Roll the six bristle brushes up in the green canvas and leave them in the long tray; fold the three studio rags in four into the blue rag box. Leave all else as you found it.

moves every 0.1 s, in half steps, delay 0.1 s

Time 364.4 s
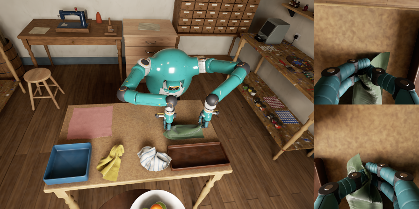C543 R532732440500600498489502599000t500496643i512506645m488507645e464686467 L593732448500600498511498401000t500504642i512498644m488491646e646650498

R521490493498500500500 L522492489
R519492490496500499500 L520496486498500500500
R518494488 L520496484498500500500
R518496484498500500500 L518498482496500499500
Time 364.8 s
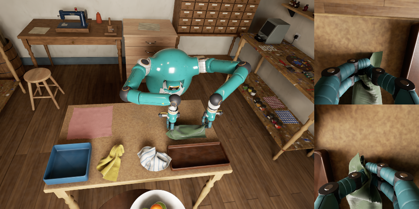C543 R536730438500600496489504599000t500496643i512506645m488507645e467685467 L597731446500600497511497401000t500504642i512498644m488491646e647650499

R518496482498500500500m500486494 L519498480496500499500
R517496478496500499500 L519498476
R517496476 L517498476498500500500e494498497
R516498474496500499500i500487494 L514498474496500499500e492496497
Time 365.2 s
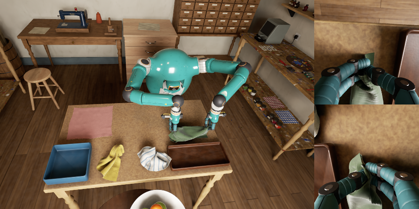C543 R540729434500600494488506599000t500496643i512506645m488507646e472684466 L601730442500600495511495401000t500504642i512498644m488491646e648651499

R514498474 L514498474e497504496
R512498473496500499500 L512498473496500499500
R510498473 L510500473
R506500472496500499500 L506500472496500499500
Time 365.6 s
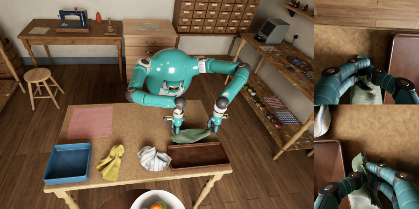C543 R543729428500600492488508599000t500496643i512506645m488507646e477684465 L604730435501600492511492401000t500504642i512498644m488491646e647652498

R503500474t500515492 L504500472496500499500
R504500472496500499500 L504500472496498499500
R504500470496500498500m500486493 L504500470496498499500
R504500470496500498500 L504500470496500499500
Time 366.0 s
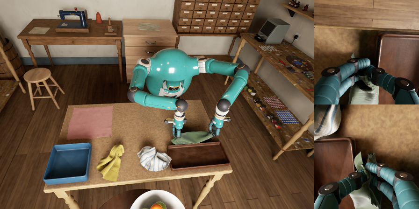C543 R544728422501599489488511599000t500496643i512506645m488507646e480683464 L605730429501599490512490401000t500504642i512498644m488491646e644654495

R504500470496500499500 L504500470496500499500
R506500471496500499500 L504502470496500499500
R506500471496500499500 L504502470496500499500
R504500472496500499500 L504502472
